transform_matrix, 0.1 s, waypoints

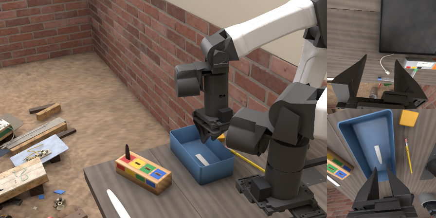R 278 -375 84, -1 10 -99, -100 -8 0, 26. L 270 -32 114, 2 0 -100, 5 100 0, 75. Camera 653 362 644, -29 -82 -50, -94 34 -3
right matrix: 0.083 -0.997 -0.009 0.278 -0.991 -0.084 0.100 -0.375 -0.101 0.000 -0.995 0.084; gripper: 0.026
left matrix: -0.998 0.049 0.024 0.270 0.050 0.999 0.001 -0.032 -0.024 0.002 -1.000 0.114; gripper: 0.075

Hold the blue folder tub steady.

right matrix: 0.083 -0.996 -0.007 0.283 -0.991 -0.084 0.105 -0.372 -0.105 -0.002 -0.994 0.085
left matrix: -0.998 0.050 0.023 0.270 0.050 0.999 0.001 -0.032 -0.023 0.002 -1.000 0.114
